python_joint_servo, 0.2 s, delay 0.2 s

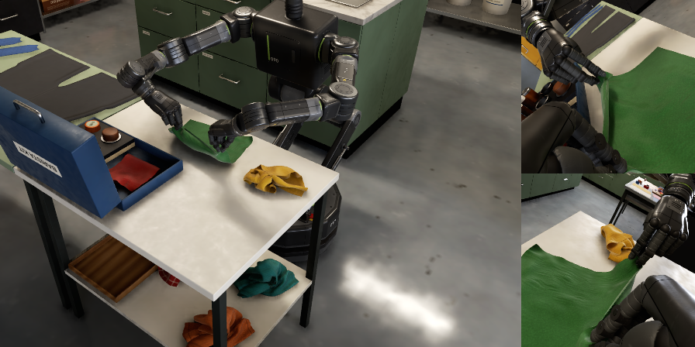R joints 89 20 -60 47 112 -92 -60, 597 -93 88, -22 17 -96, -1 98 18, 0, tips 14 40 125, 24 50 126, 4 49 126, -10 43 56, -22 41 51. L joints 97 31 -81 59 126 -74 -66, 613 114 92, -1 -17 -99, -1 99 -17, 0, tips 12 -44 124, 24 -46 124, 5 -51 127, -10 -43 56, -22 -41 51. Torso joints 180. Base. Camera 1655 989 1044, -65 -45 -61, -59 81 3
right.servo_j([1.552, 0.354, -1.043, 0.820, 1.959, -1.606, -1.043])
right.gripper.move(0.000)
right.move_thumb(0.014, 0.040, 0.125)
right.move_index(0.024, 0.050, 0.126)
right.move_middle(0.004, 0.049, 0.126)
right.move_ring(-0.010, 0.043, 0.056)
right.move_little(-0.022, 0.041, 0.051)
left.servo_j([1.693, 0.537, -1.413, 1.034, 2.203, -1.291, -1.148])
left.gripper.move(0.000)
left.move_thumb(0.012, -0.044, 0.124)
left.move_index(0.024, -0.046, 0.124)
left.move_middle(0.005, -0.051, 0.127)
left.move_ring(-0.010, -0.043, 0.056)
left.move_little(-0.022, -0.041, 0.051)
torso.move(0.180)
base.move(0.000, 0.000, 0.000)

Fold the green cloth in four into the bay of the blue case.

right.servo_j([1.561, 0.329, -1.049, 0.758, 1.950, -1.614, -1.081])
right.move_thumb(0.018, 0.063, 0.115)
right.move_index(0.020, 0.036, 0.120)
right.move_middle(0.005, 0.039, 0.120)
right.move_little(-0.021, 0.041, 0.052)
left.servo_j([1.694, 0.516, -1.423, 0.987, 2.210, -1.295, -1.175])
left.move_thumb(0.017, -0.066, 0.115)
left.move_index(0.020, -0.038, 0.120)
left.move_middle(0.005, -0.037, 0.119)
left.move_little(-0.021, -0.041, 0.051)
torso.move(0.181)
